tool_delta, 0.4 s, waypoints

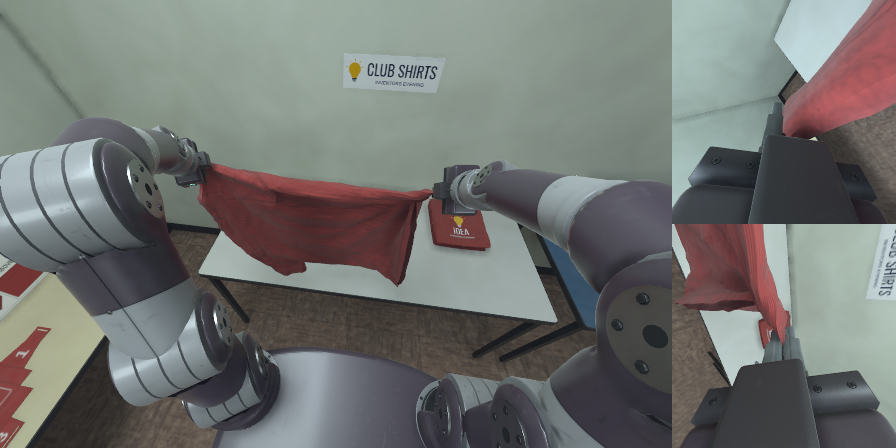R 245 403 436, 0 70 71, 1 -71 70, 6. L -351 406 522, -22 71 67, 23 70 -67, 8. Base. Camera 1091, 0 77 64, 100 0 0

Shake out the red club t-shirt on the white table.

R500500499500500500498 L500501500500500500498 B500500500
